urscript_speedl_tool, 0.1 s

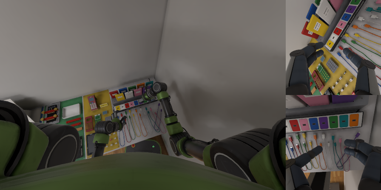R 34 800 372, -4 99 13, 95 0 32, 50, tips 0 -34 131, 12 33 132, -12 33 132. L -172 781 239, -3 68 73, 63 58 -52, 50, tips 0 34 146, 12 -33 146, -12 -33 146. Base. Head 3 62. Camera 953, 0 88 47, 100 0 0

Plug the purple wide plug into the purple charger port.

speedl(in_tool([-0.034, 0.040, 0.046, -0.10, -0.02, 0.16]), a=5) # right
rq_move(165) # right
set_thumb([0.000, 0.053, -0.012]) # right
set_index([0.000, -0.051, -0.012]) # right
set_middle([0.000, -0.051, -0.012]) # right
speedl(in_tool([0.055, 0.069, -0.019, -0.03, 0.05, 0.06]), a=5) # left
rq_move(165) # left
set_thumb([0.000, -0.047, -0.003]) # left
set_index([0.000, 0.056, -0.002]) # left
set_middle([0.000, 0.056, -0.002]) # left
set_base([0.000, 0.000, 0.00])
set_head([0.00, 0.00])
